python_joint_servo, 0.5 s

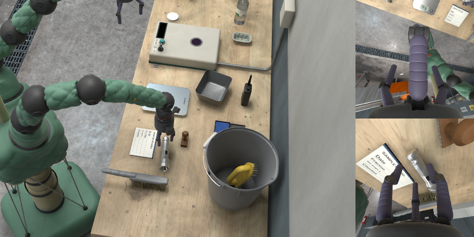R joints 24 15 43 68 -30 51 124, 502 -429 61, -5 -7 -100, 77 -63 0, 58. L joints -35 56 -10 35 -18 110 30, 568 -66 474, 0 0 -100, 0 -100 0, 102. Torso joints 297. Camera -116 -1249 1649, 38 45 -81, 80 -60 4
right.servo_j([0.423, 0.255, 0.749, 1.192, -0.527, 0.887, 2.167])
right.gripper.move(0.058)
left.servo_j([-0.609, 0.973, -0.172, 0.603, -0.306, 1.926, 0.529])
left.gripper.move(0.102)
torso.move(0.297)

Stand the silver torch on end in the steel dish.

right.servo_j([0.459, 0.318, 0.774, 1.166, -0.556, 0.818, 2.172])
left.servo_j([-0.609, 0.972, -0.172, 0.604, -0.306, 1.926, 0.529])
